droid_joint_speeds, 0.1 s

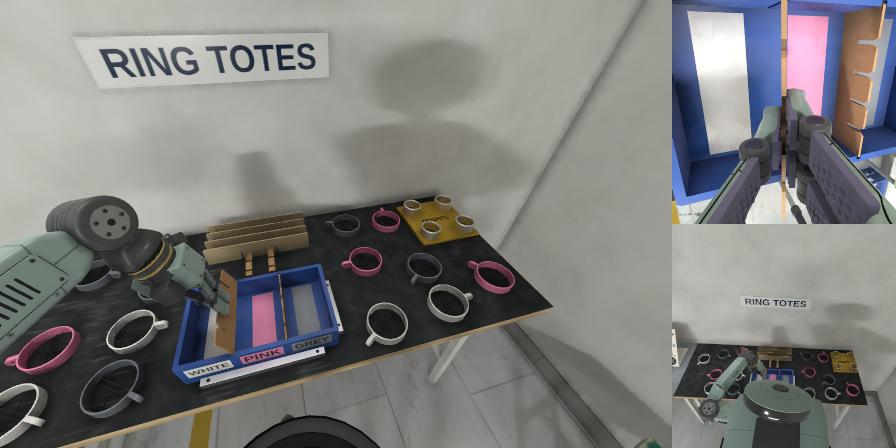R joints -98 101 78 122 58 82 -28, 563 141 109, 6 -34 -94, 3 -94 34, 2. Torso joints 609. Base. Head -13 40. Camera 239 -19 548, 75 -17 -64, -22 -97 0

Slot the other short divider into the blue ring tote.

[0.06, 0.16, 0.00, 0.11, 0.11, -0.02, -0.18, 1.00, 0.000, 0.000, 0.000, 0.00, 0.00, 0.00]
